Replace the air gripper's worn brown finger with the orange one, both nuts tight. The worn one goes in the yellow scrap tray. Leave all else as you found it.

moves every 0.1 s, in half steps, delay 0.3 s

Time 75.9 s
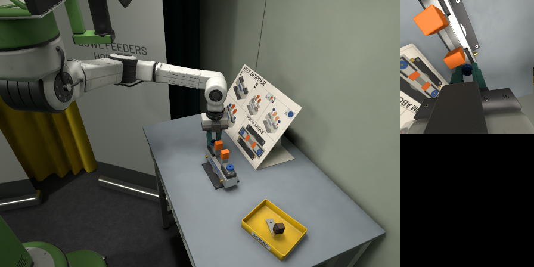C538 R517667448500600500401500512025e437593463

R502500499499570498507
R502500499499534498500
R502500499500512500500
hold
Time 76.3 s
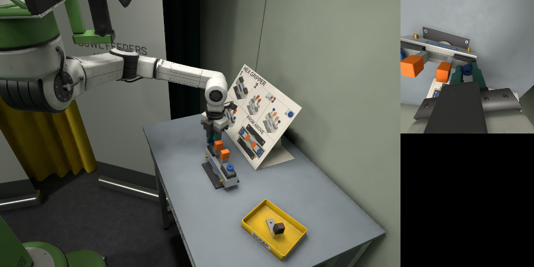C538 R517667448500600500439500579025e438589464

hold
hold
hold
hold
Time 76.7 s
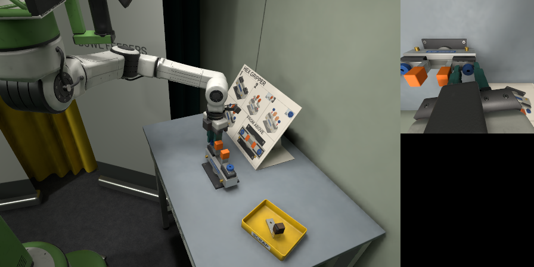C538 R517667448499600500446500584032e439589463

R499500498500450500500
R499500498500402500500
R498500501500380500500e493518496
R498498501500378500500
R500498500500378500500
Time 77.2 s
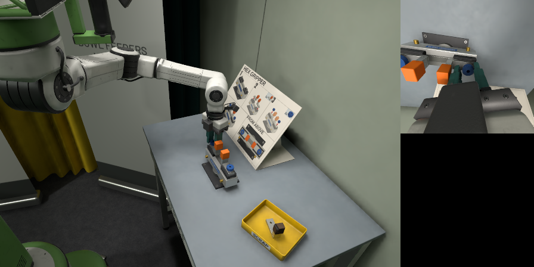C538 R517668448500600500421500561032e438592463

R500500500500378500500e496520495
R500500500500378500500
R500500500500378500500
R500500500501378502500e498522492
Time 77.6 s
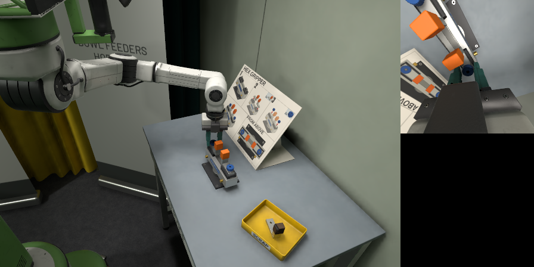C538 R517667448500600500403500476032e436596462

R498498501501378502500
R498498501500380500500e496522493
R499500498500378500500
R499500498500378500500
